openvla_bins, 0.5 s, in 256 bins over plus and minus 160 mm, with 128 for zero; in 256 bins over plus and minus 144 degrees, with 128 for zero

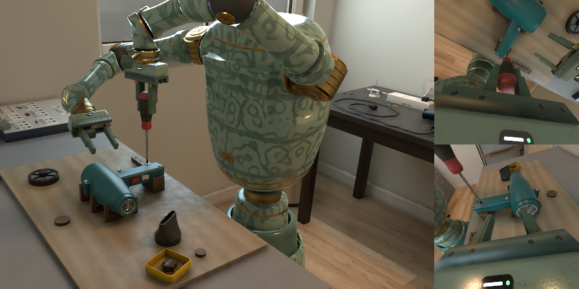R -312 5 1205, 54 68 -49, -78 19 -59, 56. L -184 -96 1141, -4 93 36, -81 -25 54, 29. Base. Camera 586, 4 -93 -37

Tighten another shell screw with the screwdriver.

128 128 128 128 128 128 130 129 128 128 125 181 149 3 128 128 128
